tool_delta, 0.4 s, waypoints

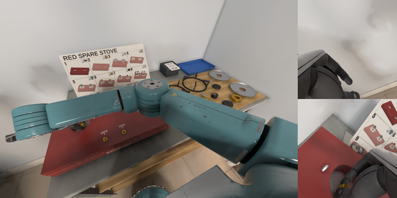R -295 391 225, -2 100 1, -20 -2 98, 2, tips 17 34 124, 16 57 126, 7 45 63. L -643 266 123, 0 100 0, 65 0 -76, 9, tips 15 -30 124, 15 -63 126, 6 -44 74. Base. Head -23 46. Camera 1273, 0 72 70, 100 0 0

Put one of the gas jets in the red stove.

R499501500501500499502t500498500i500502500m500499501 L500500500500500500501t500501500i500500500m500500500 B500500500 E501500
